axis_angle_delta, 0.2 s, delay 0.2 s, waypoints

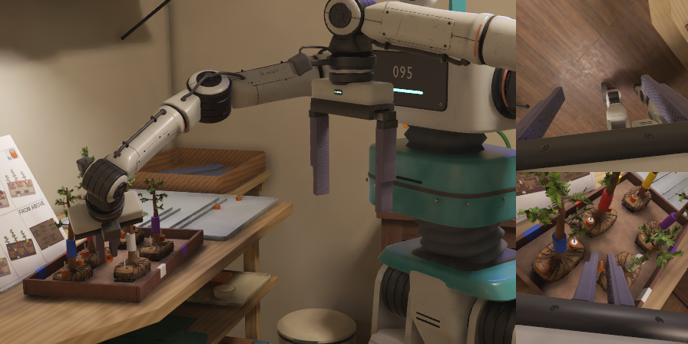R 538 -418 71, -28 -66 -70, -96 23 16, 14. L 408 165 271, 0 0 -100, 0 -100 0, 128. Base. Camera 1206 1099 559, -55 -81 -20, -82 57 -2

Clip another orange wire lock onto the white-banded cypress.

right position: 0.1 5.9 3.6; gripper: 0.0
left position: 0.0 0.0 0.0
base: 0.0 0.0 0.0
